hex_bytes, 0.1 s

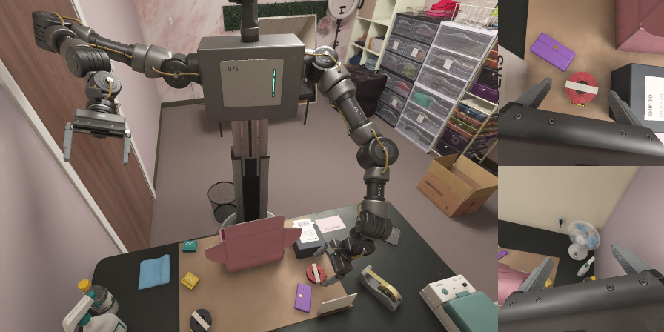R -381 357 459, 13 50 -86, -82 -43 -37, 110. L 259 891 438, -50 87 -2, -6 -1 100, 105. Base. Camera 1709, -1 65 76, 100 2 0

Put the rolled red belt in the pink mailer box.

8008008008008008000007FD8008148008008000BA800800800
